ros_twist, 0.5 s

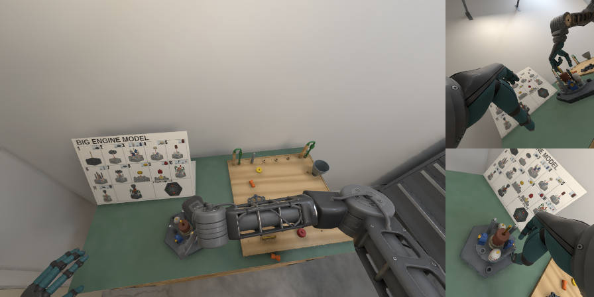R 414 63 122, -3 -2 -100, 87 48 -3, 25, tips 14 19 124, 15 74 125, 7 43 68, -10 40 62. L 298 376 150, 64 -42 -64, -55 34 -76, 96, tips 15 12 123, 21 -106 124, 4 -106 125, -13 -107 122. Base. Camera 235 -9 721, 62 -8 -78, -12 -99 0

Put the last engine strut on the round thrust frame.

right_twist: {linear: {x: 0.132, y: -0.135, z: 0.041}, angular: {x: 0.00, y: -0.02, z: -0.16}}
right_gripper: {position: 0.026}
right_thumb: {thumb_x: 0.002, thumb_y: 0.000, thumb_z: 0.000}
right_index: {index_x: 0.000, index_y: 0.000, index_z: 0.000}
right_middle: {middle_x: -0.002, middle_y: -0.001, middle_z: 0.007}
right_ring: {ring_x: 0.000, ring_y: 0.000, ring_z: 0.005}
left_twist: {linear: {x: 0.000, y: 0.000, z: 0.000}, angular: {x: 0.00, y: 0.00, z: 0.00}}
left_gripper: {position: 0.096}
left_thumb: {thumb_x: 0.000, thumb_y: 0.000, thumb_z: 0.000}
left_index: {index_x: 0.000, index_y: 0.000, index_z: 0.000}
left_middle: {middle_x: 0.000, middle_y: 0.000, middle_z: 0.000}
left_ring: {ring_x: 0.000, ring_y: 0.000, ring_z: 0.000}
cmd_vel: {linear: {x: 0.000, y: 0.000}, angular: {z: 0.000}}
